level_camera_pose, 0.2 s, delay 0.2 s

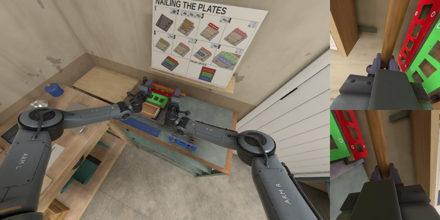R 79 560 479, 22 13 97, 11 -99 11, 28. L -100 549 551, 29 15 95, -11 99 -13, 24. Base. Head 8 58. Camera 727, 0 85 53, 100 0 0
R520640370522513597511401511028 L475637388529515595489599487024 B500500500 E500500

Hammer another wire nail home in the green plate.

R520638371522512597513401510000 L475634389528514595488599489000
